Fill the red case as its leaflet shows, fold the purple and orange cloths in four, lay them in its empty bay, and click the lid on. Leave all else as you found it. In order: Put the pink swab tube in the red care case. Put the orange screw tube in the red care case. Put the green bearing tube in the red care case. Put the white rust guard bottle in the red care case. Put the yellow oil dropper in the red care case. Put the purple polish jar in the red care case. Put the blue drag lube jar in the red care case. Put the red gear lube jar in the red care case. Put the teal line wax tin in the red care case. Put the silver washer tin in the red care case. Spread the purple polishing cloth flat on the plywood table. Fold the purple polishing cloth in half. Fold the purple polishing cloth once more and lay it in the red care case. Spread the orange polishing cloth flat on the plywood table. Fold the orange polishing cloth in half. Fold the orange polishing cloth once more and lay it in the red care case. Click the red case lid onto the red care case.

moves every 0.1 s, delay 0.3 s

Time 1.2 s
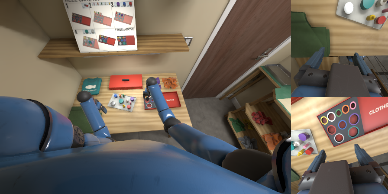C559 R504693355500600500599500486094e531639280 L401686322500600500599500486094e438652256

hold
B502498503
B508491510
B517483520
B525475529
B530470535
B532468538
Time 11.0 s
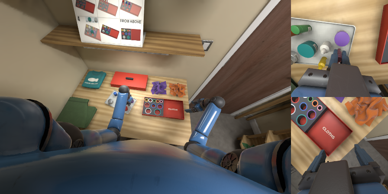C559 R584685331469591529568500573094e558651250 L454707348500600500587500450015e444651269

L514474501500506500500
L526480503500512500500
L533489504500515500500
L536497504500516500500
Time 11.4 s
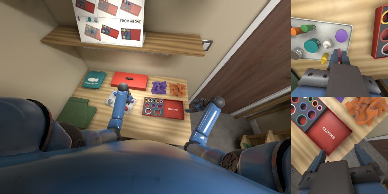C559 R584685331469591529568500573094e558651250 L455696348500600500586500449015e444650270

L537500504500516499500
L537500504500516499500
L537499504500516500500
L537499503500516500500
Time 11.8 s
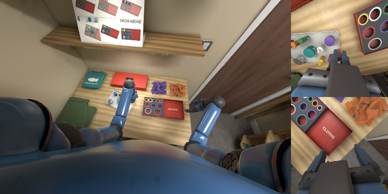C560 R584685331469591529568500573094e558651249 L470692349499600500572501430015e449649274

L537500504500516499500
L537500504500516499500
L537500504500516500500
L537499504500516500500
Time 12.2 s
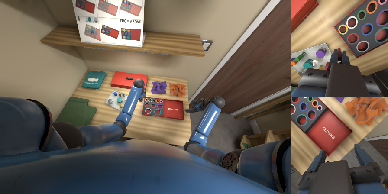C559 R584685331469591529568500573094e558651250 L486692351500600500553500415015e455647280

L537499504500516500500
L537499504500516499500
L535499503500516499500
L533499503500515500500
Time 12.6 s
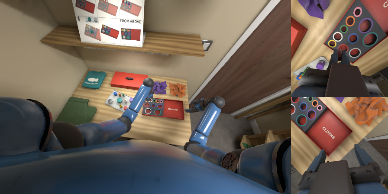C560 R584685331469591529568500573094e558651250 L502692353500600500530500405015e463643285

L531500503500513500500
L529500503500512499500
L525500503500511499500
L522501503501510500500
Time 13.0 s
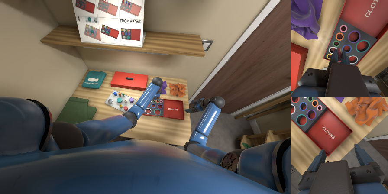C560 R584685331469591529568500573094e558651249 L518692354499600500507500400015e472637291

L519506502501508500500
L514511501500506500500
L508513500500504500500
L504513500
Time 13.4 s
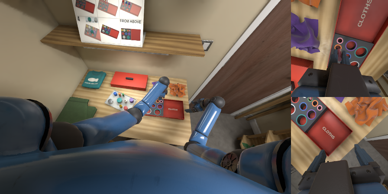C560 R584685331469591529568500573094e558651249 L529693355500600500491500400015e478632294

L501511500500501499500
L500508500
hold
hold
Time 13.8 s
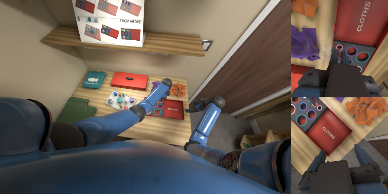C560 R584685331469591529568500573094e558651249 L532699356500600500486500401015e480630295

hold
L500500500
hold
hold
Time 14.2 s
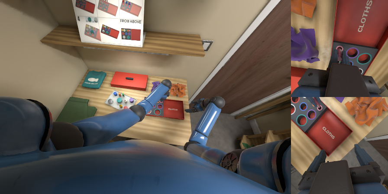C559 R584685331469591529568500573094e558651250 L532700356500600500486500401015e480630296

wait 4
L500500499
L500501499
L500502499
L500502500
L501503500
L500505500
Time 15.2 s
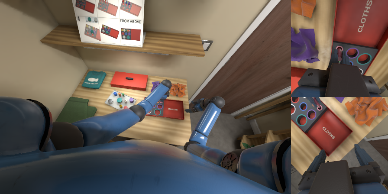C559 R584685331469591529568500573094e558651250 L532701355500600500486500401015e480630295

L500506499
L500506500
L500506500
L499506499
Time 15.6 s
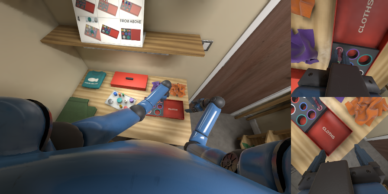C560 R584685331469591529568500573094e558651249 L532703355500600500486500401015e481630296

L500505500
L500504500
L500502500
hold
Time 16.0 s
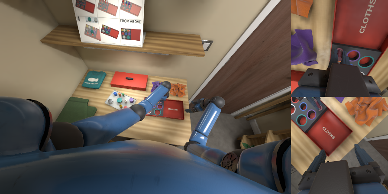C560 R584685331469591529568500573094e558651250 L532706355500600500486500401015e481629296

hold
hold
L500500500500500500510
L500500500500500500508
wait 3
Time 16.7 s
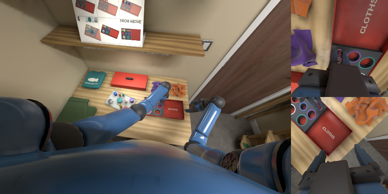C559 R584685331469591529568500573094e558651250 L532707355500600500486500401015e481629297

hold
hold
hold
L500499500
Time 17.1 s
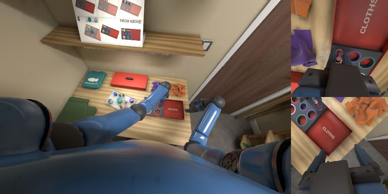C559 R584685331469591529568500573094e558651250 L532706355500600500486500401023e481629297

L500493500
L499486499
L497478499
L492474501
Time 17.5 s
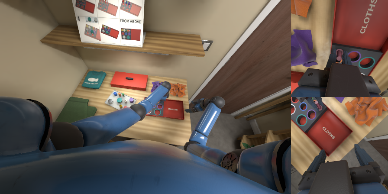C560 R584685331469591529568500573094e558651249 L532705356500600500486500401023e481629296

L478480504
L463492506500500500503
L455499508
L454500508
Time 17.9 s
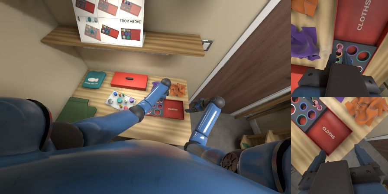C559 R584685331469591529568500573094e558651250 L527696356500600500486500401023e477633294

L454500508
L455500508500500501500
L455500507
L455500507
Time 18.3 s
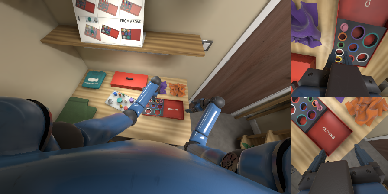C560 R584685331469591529568500573094e558651249 L508695360501600500486500401026e466639291

L455500508500500500503
L454500508
L454500508
L455500507500500501504
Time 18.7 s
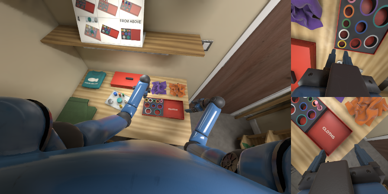C559 R584685331469591529568500573094e558651250 L488696363501600500486500401026e457642289

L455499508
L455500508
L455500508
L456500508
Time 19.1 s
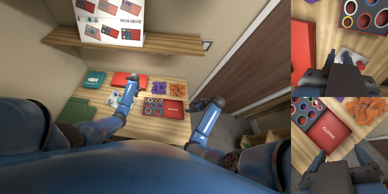C559 R584685331469591529568500573094e558651250 L468695367500600500486500401030e450643289

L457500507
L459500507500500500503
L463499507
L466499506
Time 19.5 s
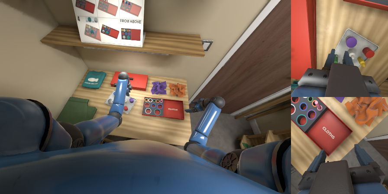C560 R584685331469591529568500573094e558651249 L448696370500600500486500401030e444643291

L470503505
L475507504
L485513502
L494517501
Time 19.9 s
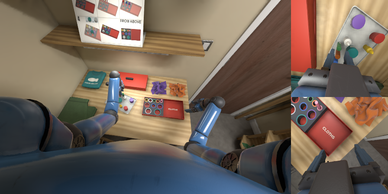C559 R584685331469591529568500573094e558651250 L433696373501600500486500401033e438641294

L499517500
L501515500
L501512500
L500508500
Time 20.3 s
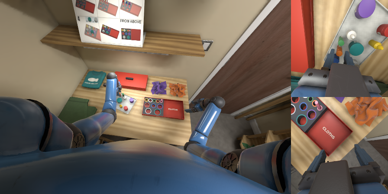C560 R584685331469591529568500573094e558651249 L429703374500600500486500401033e437641295

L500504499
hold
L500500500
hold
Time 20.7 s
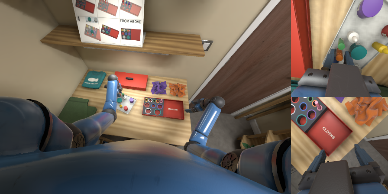C560 R584685331469591529568500573094e558651249 L429707374500600500486500401033e437641295

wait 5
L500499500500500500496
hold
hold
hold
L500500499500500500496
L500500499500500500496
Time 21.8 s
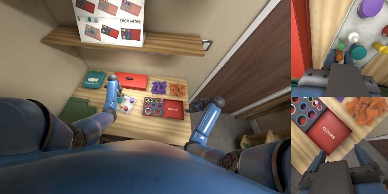C560 R584685331469591529568500573094e558651250 L429707374500600500486500401031e437641295

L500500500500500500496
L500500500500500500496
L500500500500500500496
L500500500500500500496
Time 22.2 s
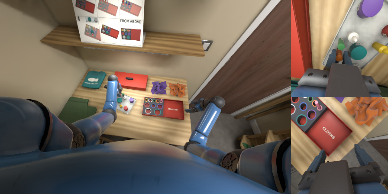C559 R584685331469591529568500573094e558651250 L429707374500600500486500401023e437641295

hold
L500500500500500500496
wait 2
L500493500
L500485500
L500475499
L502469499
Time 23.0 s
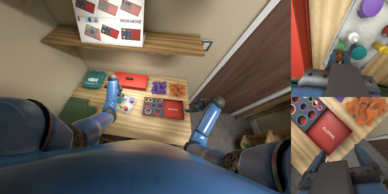C559 R584685331469591529568500573094e558651250 L429707374500600500486500401020e437641295

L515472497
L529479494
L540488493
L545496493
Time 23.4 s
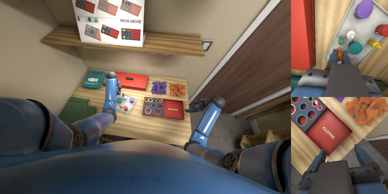C559 R584685331469591529568500573094e558651250 L430695374500600500486500401020e438641294

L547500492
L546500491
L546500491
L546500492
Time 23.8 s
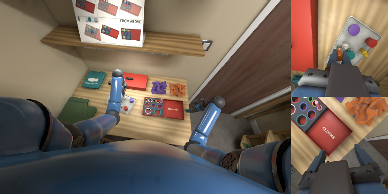C559 R584685331469591529568500573094e558651250 L448691371500600500486500401020e444643291

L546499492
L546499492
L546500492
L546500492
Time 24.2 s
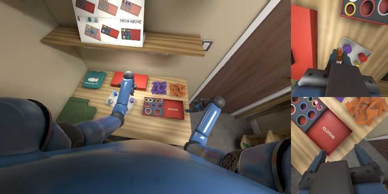C559 R584685331469591529568500573094e558651250 L468691367500600500486500401020e451643290

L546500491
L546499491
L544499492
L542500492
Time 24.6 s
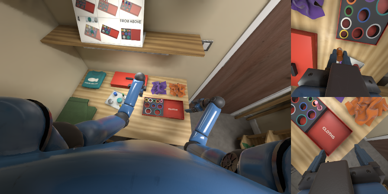C560 R584685331469591529568500573094e558651249 L489691363500600500486500401020e459641290

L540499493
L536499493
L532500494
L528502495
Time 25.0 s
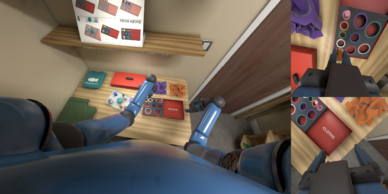C559 R584685331469591529568500573094e558651250 L508691359500600500486500401020e467638292

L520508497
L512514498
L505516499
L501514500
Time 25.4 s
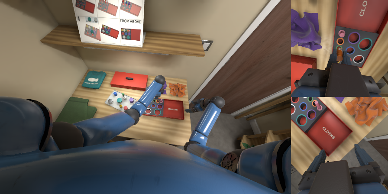C559 R584685331469591529568500573094e558651250 L521692357500600500486500401020e474635293

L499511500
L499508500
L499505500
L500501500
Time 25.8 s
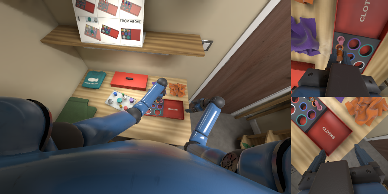C560 R584685331469591529568500573094e558651249 L523699356500600500486500401020e475634293

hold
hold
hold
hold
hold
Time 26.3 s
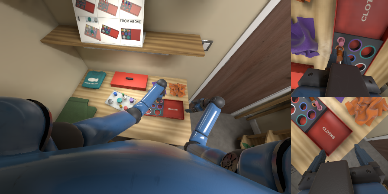C560 R584685331469591529568500573094e558651250 L523701357500600500486500401020e475634294

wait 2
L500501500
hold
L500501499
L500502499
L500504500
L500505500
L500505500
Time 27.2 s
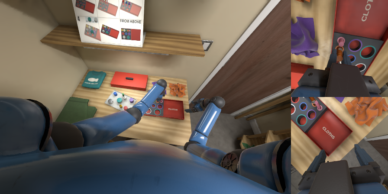C560 R584685331469591529568500573094e558651249 L523701356500600500486500401020e475634293

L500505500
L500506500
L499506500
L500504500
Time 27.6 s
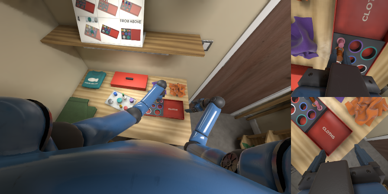C560 R584685331469591529568500573094e558651249 L523704356500600500486500401020e475634294

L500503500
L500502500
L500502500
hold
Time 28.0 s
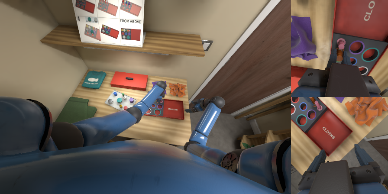C560 R584685331469591529568500573094e558651250 L523706357500600500486500401020e475633294

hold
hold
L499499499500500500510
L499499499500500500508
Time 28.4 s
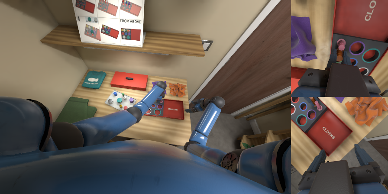C560 R584685331469591529568500573094e558651250 L523707357500600500486500401020e475633294

L500500500
hold
hold
hold
hold
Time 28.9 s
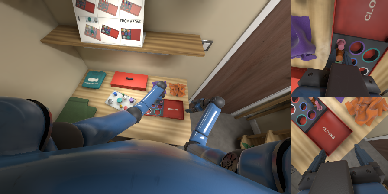C559 R584685331469591529568500573094e558651250 L523707357500600500486500401028e475633294

hold
L500493500
L499485500
L497476500
L492473501
L477481504
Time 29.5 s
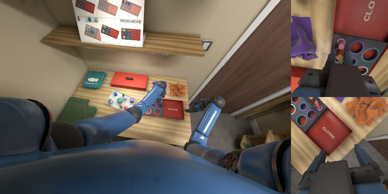C560 R584685331469591529568500573094e558651249 L523703357500600500486500401028e475634294

L462493507
L455499508
L453500508
L453500509
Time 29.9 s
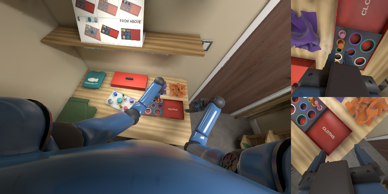C559 R584685331469591529568500573094e558651250 L514695359500600500486500401028e469637292

L454500509
L455500508
L454500508
L454499509
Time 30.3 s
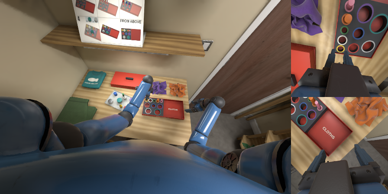C560 R584685331469591529568500573094e558651250 L494695362501600500486500401028e460641290

L454500509
L454500508
L454500508
L456500508
